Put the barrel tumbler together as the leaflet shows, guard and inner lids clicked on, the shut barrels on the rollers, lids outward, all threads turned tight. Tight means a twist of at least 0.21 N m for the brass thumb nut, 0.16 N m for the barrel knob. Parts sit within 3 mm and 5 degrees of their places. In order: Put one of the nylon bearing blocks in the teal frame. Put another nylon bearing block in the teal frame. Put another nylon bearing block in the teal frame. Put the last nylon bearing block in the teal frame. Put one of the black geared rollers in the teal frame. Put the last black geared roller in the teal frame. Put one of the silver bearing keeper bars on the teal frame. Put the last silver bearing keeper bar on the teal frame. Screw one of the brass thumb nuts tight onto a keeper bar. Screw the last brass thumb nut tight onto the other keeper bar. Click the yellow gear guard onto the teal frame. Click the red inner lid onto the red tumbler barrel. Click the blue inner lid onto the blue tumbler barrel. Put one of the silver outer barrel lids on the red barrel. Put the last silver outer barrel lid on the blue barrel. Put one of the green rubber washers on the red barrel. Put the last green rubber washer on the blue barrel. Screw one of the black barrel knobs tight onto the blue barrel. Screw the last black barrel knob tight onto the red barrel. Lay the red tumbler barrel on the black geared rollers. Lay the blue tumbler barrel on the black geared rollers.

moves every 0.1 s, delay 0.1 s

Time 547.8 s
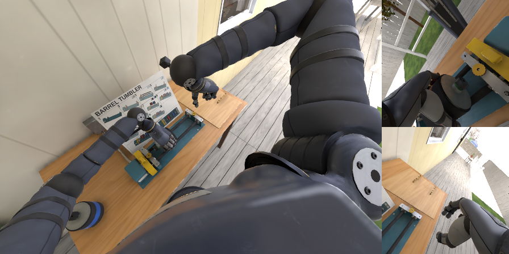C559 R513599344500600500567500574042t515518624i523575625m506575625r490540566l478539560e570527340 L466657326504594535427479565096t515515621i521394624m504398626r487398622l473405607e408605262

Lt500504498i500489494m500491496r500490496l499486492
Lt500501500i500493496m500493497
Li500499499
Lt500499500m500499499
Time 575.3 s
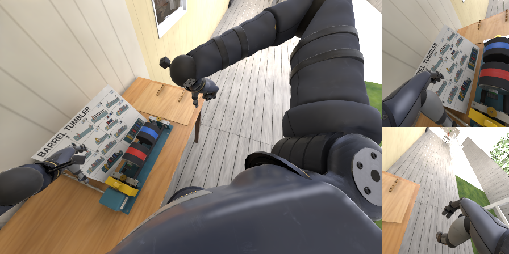C559 R513599344500600500567500574042t515518624i523575625m506575625r490540566l478539560e570527340 L400622283499600499545500411096t515519620i521388621m504387622r488387618l472390598e368552200

L468493459
L467494459500501500500e537501436
L467495459e539502445
L468495460
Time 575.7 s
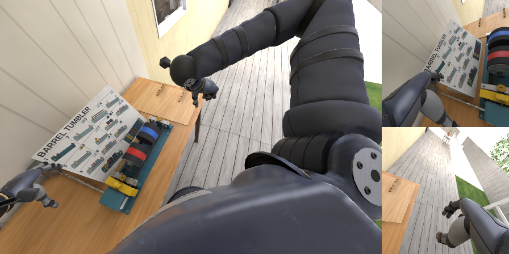C559 R513599344500600499567500574042t515518624i523575625m506575625r490540566l478539560e570527340 L385619265500600500541500409096t515519620i521388621m504387622r488387618l472390598e381552168

L468496459
L467498459
L467502460e528488477
L470505463e522492484
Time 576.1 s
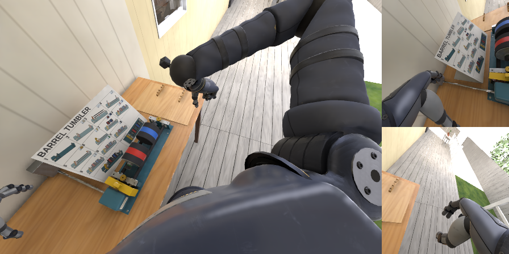C559 R513599344500600500567500574042t515518624i523575625m506575625r490540566l478539560e570527340 L371618247500600500542500409096t515519620i521388621m504387622r488387618l472390598e397548151

L482504477
L494501492
hold
hold
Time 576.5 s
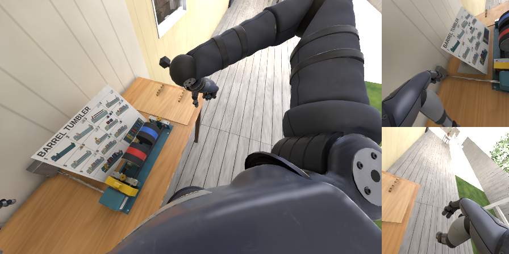C559 R513598344500600500567500574042t515518624i523575625m506575625r490540566l478539560e570526340 L365619239500600500542500409096t515519620i521388621m504387622r488387618l472390598e403546147

hold
hold
hold
L501501500
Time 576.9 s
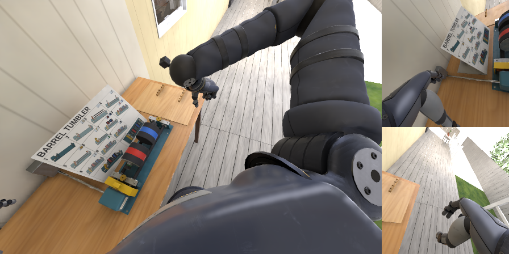C559 R513598344500600500567500574042t515518624i523575625m506575625r490540566l478539560e570526340 L365619239500600500542500409096t515519620i521388621m504387622r488387618l472390598e403546147

hold
hold
hold
hold
